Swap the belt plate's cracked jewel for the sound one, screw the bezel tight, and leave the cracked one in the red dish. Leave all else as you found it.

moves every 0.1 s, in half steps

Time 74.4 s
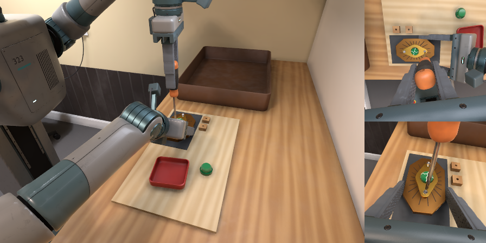C536 R495608391523563574596500470088e427570275 L493567388500600500474500403033e464495468

L497500506500638500500
L497500506500638500500
L499502506500638500500
L501502506500638500500e524542502
L502500504500638500500
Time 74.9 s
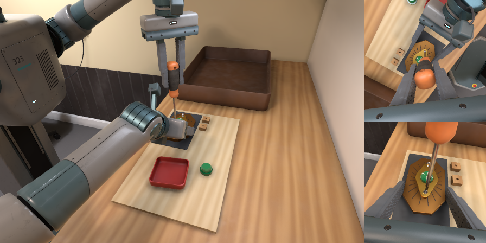C536 R495608391523563574596500470088e427570275 L493567388500600500405500469033e469504470

L502500504500638500500
L500500502500638500500
L502500502500638500500
L502500502500640500500e515534493
L500500500500640500500
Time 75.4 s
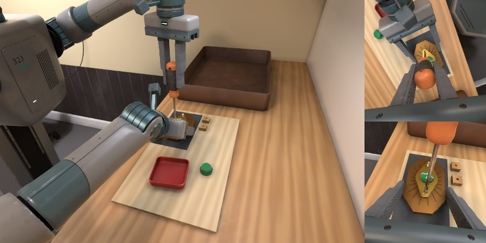C536 R495608391523563574596500470088e427570275 L494568389500600500423500563033e473512470

L500502500500638500500
L500500500500638500500
L500502500500638500500
L500500500500638500500
L498500498500638500500
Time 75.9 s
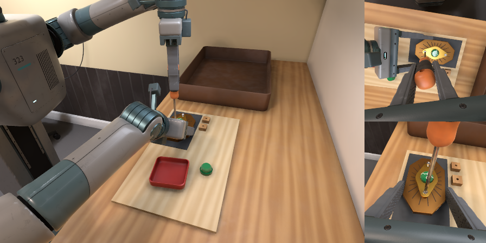C536 R495608391523563574596500470088e427570275 L495568388500600500512500599033e475518469

L498500500500638500500e507522489
L496500500500632500500
L498500500500594498500
L498498502500552498500
hold
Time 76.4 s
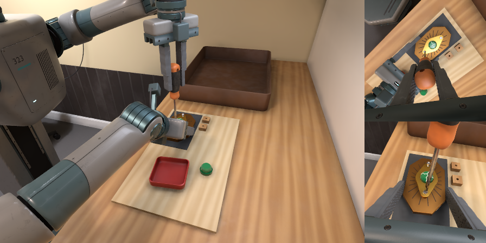C536 R495608391523563574596500470088e427570275 L495569387500600500579500561033e476522468

hold
L498498502
hold
L498500502
L496502500
L496506500
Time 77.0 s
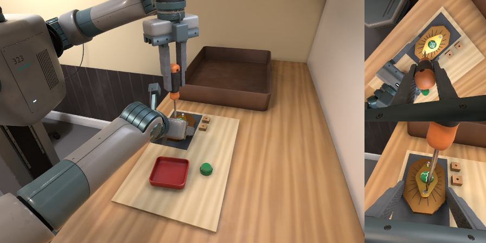C536 R495608391523563574595500470088e427570275 L494569387500600500580500559033e476522468

L498512500
L498512502500476500500
L500510504500432500500
L500510504500390500500
L499510506498366500500
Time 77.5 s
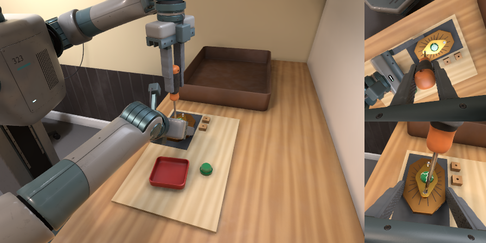C536 R495608391523563574595500470088e427570275 L494570387500600500551499586033e476521468

L499510506498358500500
L499508506498356500500e493480507
L497508506500354500500e491476505
L498508504500354500500e489474507
L496508504500354500500
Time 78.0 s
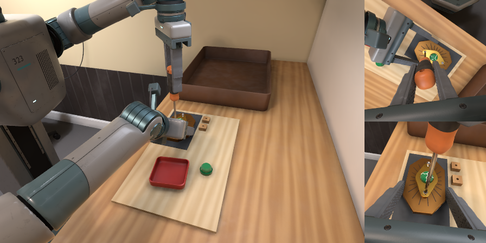C536 R495608391523563574595500470088e427570275 L494570388500600500452500588033e474516470

L496508504500354500500
L496508504500354500500
L496508504498354500500
L494508503498354500500e488472503
L494508501498354500500e486468501
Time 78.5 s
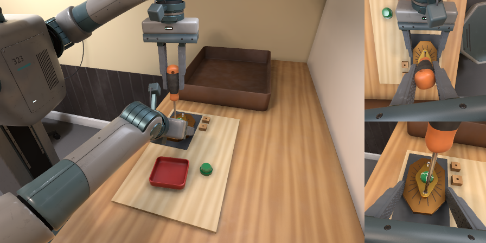C536 R495608391523563574595500470088e427570275 L494570389500600500400500502033e472510470

L494508499500354500500e484468497
L494508499500354500500e483468492
L496508498500354500500e483468490
L496508498500354500500e481468490
L496508498500354500500e479466488
